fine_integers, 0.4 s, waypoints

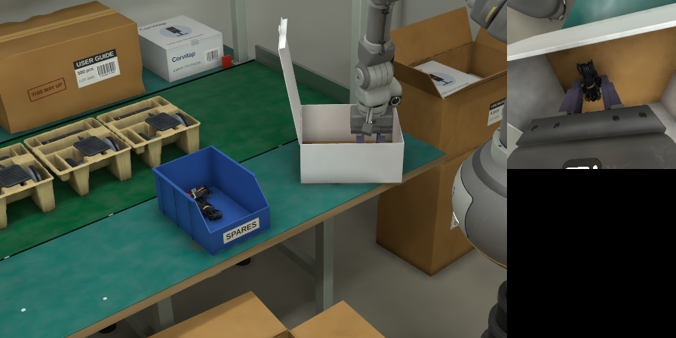R 329 -354 34, 1 -14 -99, 100 9 0, 36. Camera 326 1181 916, 16 -84 -52, -99 -16 -5
32925,-35399,3394,20470,22420,-1427,3567

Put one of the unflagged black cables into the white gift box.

32923,-35398,1994,20445,22395,-1419,5966
